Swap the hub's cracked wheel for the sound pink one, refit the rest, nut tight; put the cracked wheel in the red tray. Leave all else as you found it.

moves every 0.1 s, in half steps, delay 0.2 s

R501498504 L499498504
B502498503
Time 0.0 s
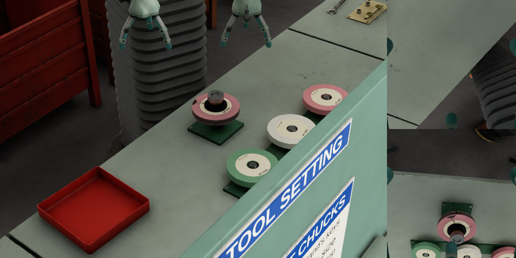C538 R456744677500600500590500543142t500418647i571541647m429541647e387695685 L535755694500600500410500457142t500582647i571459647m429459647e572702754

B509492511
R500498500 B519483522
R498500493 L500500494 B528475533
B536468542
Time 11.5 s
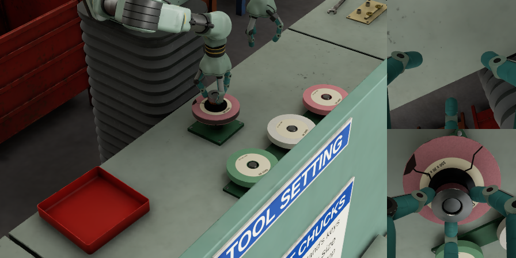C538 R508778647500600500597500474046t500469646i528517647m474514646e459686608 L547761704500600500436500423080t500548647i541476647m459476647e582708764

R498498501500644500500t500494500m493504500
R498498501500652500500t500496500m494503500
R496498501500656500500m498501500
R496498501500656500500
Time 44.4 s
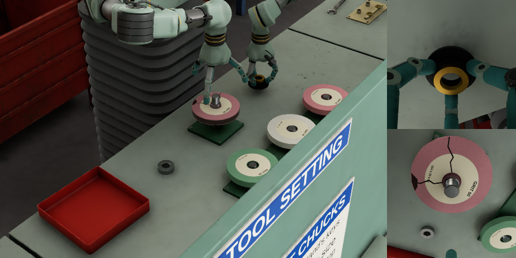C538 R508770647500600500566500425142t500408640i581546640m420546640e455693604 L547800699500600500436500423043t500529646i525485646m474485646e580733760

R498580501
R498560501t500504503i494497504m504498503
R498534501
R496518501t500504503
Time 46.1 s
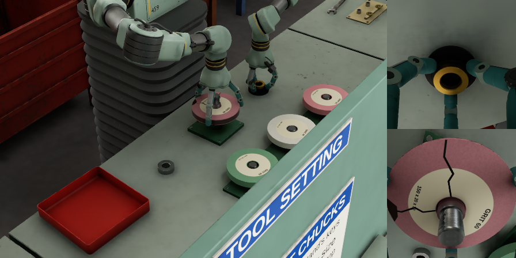C538 R508789647500600500566500425142t500420647i569539647m431540647e459706603 L547805699500600500436500423042t500529646i526486646m474484646e579736761

Rt500537505i448472501
hold
hold
R499488502 Lt500481493i476513488m525515488
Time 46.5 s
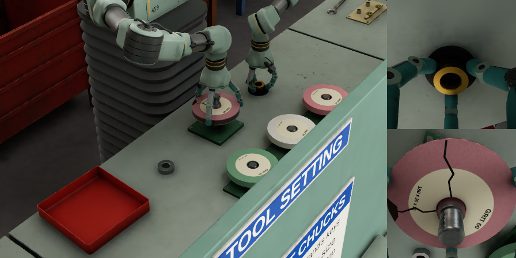C538 R508789647500600500566500425142t500421647i568539647m431540647e459706603 L547805699500600500436500423042t500529646i526486646m474485646e579736760

R498474501 Lt500497499i495503499m505503499
R499442502 Lt500501500i501500500m499500500
R499406502 L498490501t500502500i502499500m499499500
R497380503 L498470501t500503500i503499500m498498500
R496378501 L498448501t500506500i505497500m496497500
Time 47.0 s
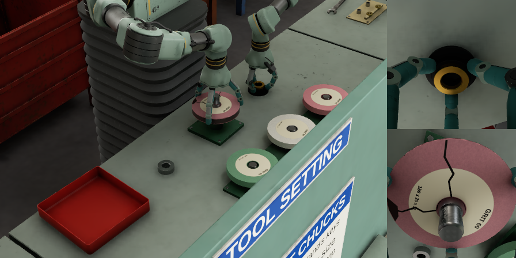C538 R508787647500600500566500425142t500421647i568539647m431540647e458704603 L547805699500600500436500423046t500530646i526485646m472484647e579736760

R486402492500502500500 L498418501t500509500i508495500m493496500
R474436476500506500500 L497398503
R450466450500514500500 L498386501i504497500
R429484424500518500500 L498388501
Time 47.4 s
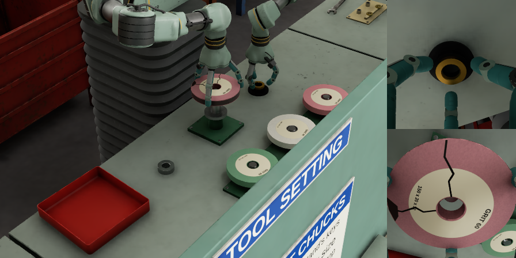C538 R508770647500600500566500425142t500421647i568539647m431540647e455693604 L547799699500600500436500423056t500536646i531483646m469481647e580732760

R409496406500524500500 L498408501
R402506396500524500500 L496432501
R399532392500526500500 L496460501
R399560392499526502500
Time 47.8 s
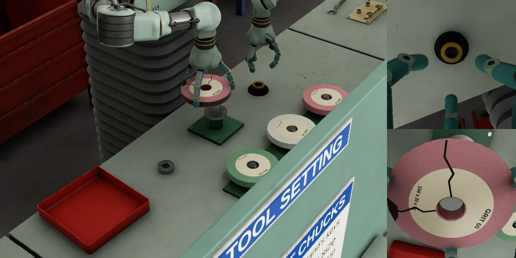C538 R499767636500600500560500420142t500421647i568539647m431540647e440692599 L547782699500600500436500423065t500541646i535480646m465479647e582721760

R399588392499526502500
R399602392498526501500 L501498502
R399598392498526501500i447473501m552472502
R396584394498526499500
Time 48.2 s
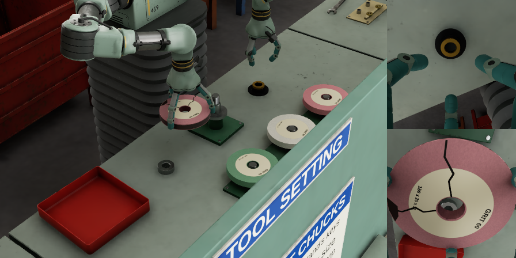C538 R482775619500600501547501412142t500421647i568539647m431540647e418699596 L547777699500600500436500423065t500541646i535480646m465479647e582718759

R396554394498526499500
R396526394498526499500
R398504394499526502500
R400496395499526502500
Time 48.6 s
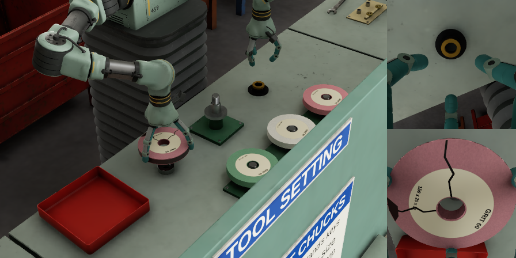C538 R466791601500600500534500406142t500421647i568539647m431540647e399708598 L547777699500600500436500423065t500541646i535480646m465479647e582718760

R400492395499526502500
R400492393498526499500
R400490393498526499500
R403492398498526499500
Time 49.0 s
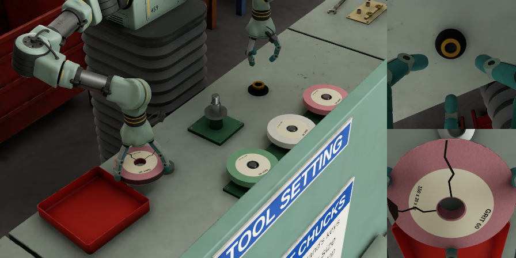C538 R450792583500600501520501402142t500421647i568539647m431540647e385711602 L547777699500600500436500423065t500541646i535480646m465479647e582718760

R417492415498522501500
R436492435499518502500
R461490461
R480490482
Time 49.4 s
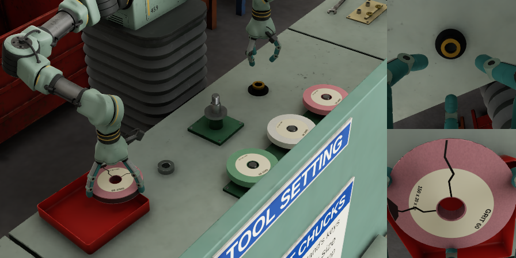C538 R434792566500600500506500400142t500421647i568540647m431540647e378713606 L547777699500600500436500423065t500541646i535480646m465479647e582718760

R495490496498502499500
hold
hold
hold
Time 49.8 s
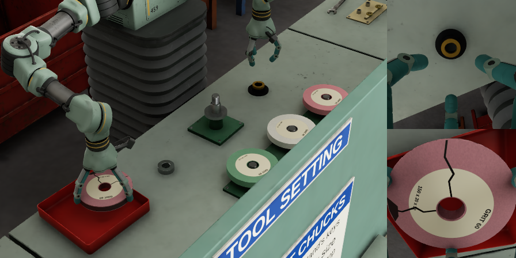C538 R429792561500600501502501400142t500421647i568540647m431540647e378713606 L547777699500600500436500423065t500541646i535480646m465479647e582718760

hold
hold
L501498504
R502490507t501536504i446473500m552473501 L500498506
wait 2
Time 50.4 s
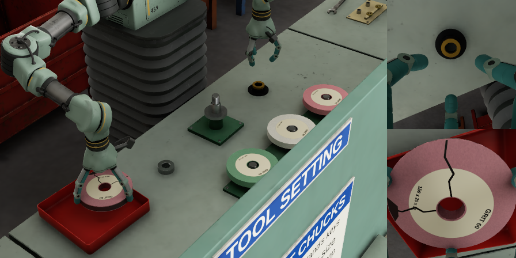C538 R429792561500600500501500400142t500421647i568540647m431540647e378713606 L547777699500600500436500423065t500541646i535480646m465479647e582718760

L501498504
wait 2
Lt500504501i504498501m497498501
Lt500522502i519489502m481490501
Lt500546495i541476495m459477495
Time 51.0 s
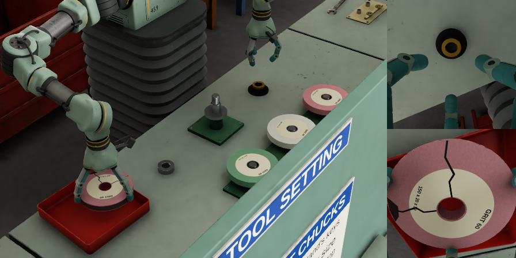C538 R430792561500600500501500400142t500421647i568540647m431540647e378713606 L547777699500600500436500423065t500541646i535480646m465479647e582718760

Lt500559483i552470484m451472486
Lt500547480i544474480m456475480
Lm473484483
Lt500511492
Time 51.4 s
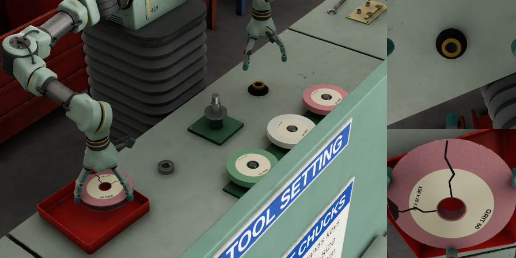C538 R430792561500600500501500400142t500421647i568540647m431540647e378713606 L547777699500600500436500423142t500591639i578455641m424456642e582718760

Lt500510492
Lt500506494
R498492501 L501502502t500485510i485509511m515509511
R492492500m553474501 L509510498
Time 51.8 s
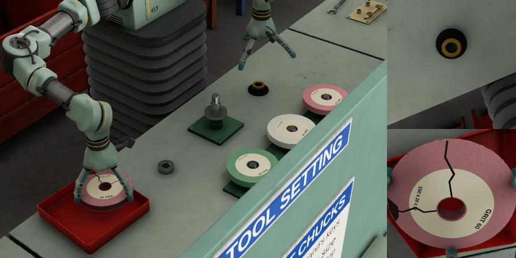C538 R430792561500600500501500400142t500421647i568540647m431540647e378713606 L547777699500600500436500423142t500608628i595445629m405445629e582718760

R481492492 L525518487
R463492483 L553522470t500495504
R453498476 L581518451
R449510474 L604510437
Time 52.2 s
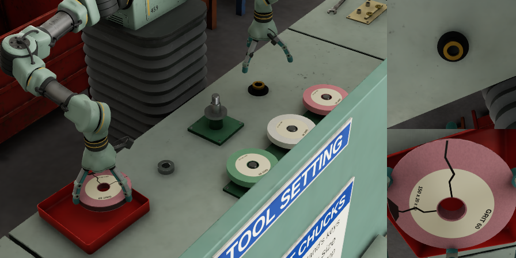C538 R428792560500600500502500400142t500422647i568540647m431541647e377713606 L549779697500600500436500423142t500593639i581453640m419453639e582719760

R458526479 L617504429e495494461
R474542488 L623498424e492496450
R489550497t501534504i445473500 L625498425
R497548503 L625496425
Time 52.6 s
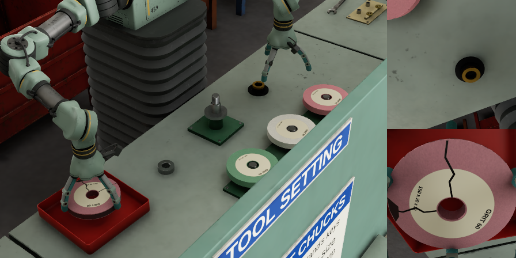C538 R421795556500600500501500400142t500422647i568540647m431541647e376714607 L565781687499600501436500423142t500592640i580454640m419454640e582719757

R499538504 L624498426
R499526504 L617496430
R499514504 L601496440
L573496459
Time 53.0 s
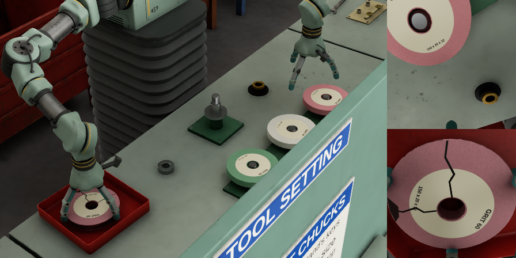C538 R420804555500600500502500400142t500422647i568540647m431541647e378716606 L585782674499600501436500423142t500592640i580454640m419454640e580717746

L545496476
hold
hold
hold
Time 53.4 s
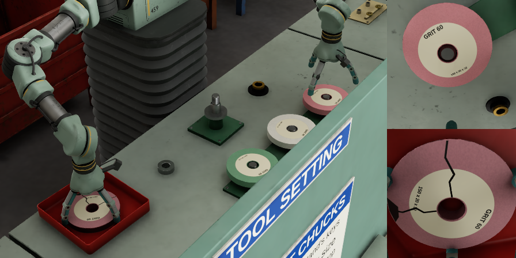C538 R420806555500600500501500400142t500422647i568540647m431541647e379716605 L597781667499600500436500423142t500592640i580454640m419454640e576716735

hold
Rt501529505i452477503m545477504 L502502501
R499498502t500512503i480491505m519491505 L504510499
R499496502t500499500i501500500m500500501 L504530499
R499488504t500498500i501501500m499501500 L504548501
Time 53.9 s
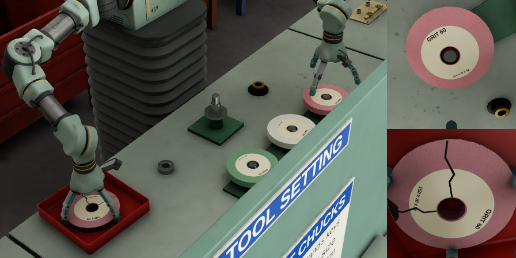C538 R420806556500600500501500400142t500421647i568540647m431541647e379716605 L598782666500600500436500423142t500592640i580454640m419454640e575716734

R499462504t500497500i502501500m498501500 L501562502
R499432504t500497499i502501499m498501498 L501566504
R501410504t500490494i508505494m492504494 L499560504
R501404504i508504495m493504495 L499548504t500496502i497502502m502501502
